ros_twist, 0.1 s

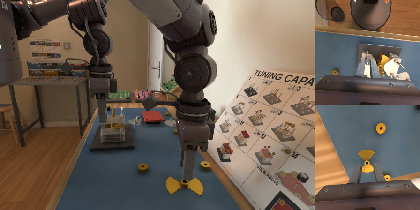R 543 -270 909, 0 0 -100, 30 96 0, 32. L 369 -48 958, -1 0 -100, 10 100 0, 13. Base. Camera 380 -562 1148, 29 91 -29, 96 -29 4

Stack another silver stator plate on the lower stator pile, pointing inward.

right_twist: {linear: {x: -0.001, y: 0.002, z: -0.088}, angular: {x: 0.00, y: 0.00, z: 0.00}}
right_gripper: {position: 0.032}
left_twist: {linear: {x: -0.001, y: -0.001, z: -0.048}, angular: {x: 0.00, y: 0.00, z: 0.00}}
left_gripper: {position: 0.010}
cmd_vel: {linear: {x: 0.000, y: 0.000}, angular: {z: 0.00}}
